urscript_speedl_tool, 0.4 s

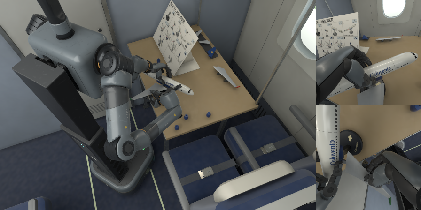R -90 957 710, -59 18 79, 5 98 -18, 0, tips 17 42 122, 24 57 124, 6 57 124, -14 43 57. L -11 939 787, 35 91 -22, -56 1 -83, 37, tips 17 -22 124, 26 -73 125, 6 -76 125, -13 -40 67. Base. Camera 1939, -5 84 55, 100 6 0

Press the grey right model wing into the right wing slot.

speedl(in_tool([0.000, 0.000, 0.000, 0.00, 0.00, 0.00]), a=5) # right
rq_move(255) # right
set_thumb([0.000, 0.000, 0.000]) # right
set_index([0.000, 0.000, 0.000]) # right
set_middle([0.000, 0.000, 0.000]) # right
set_ring([0.000, 0.000, 0.000]) # right
speedl(in_tool([0.000, -0.001, 0.000, 0.00, 0.00, 0.00]), a=5) # left
rq_move(220) # left
set_thumb([0.020, -0.136, -0.075]) # left
set_index([-0.007, 0.080, -0.030]) # left
set_middle([0.000, 0.074, -0.031]) # left
set_ring([0.000, 0.000, -0.010]) # left
set_base([0.000, 0.000, 0.000])
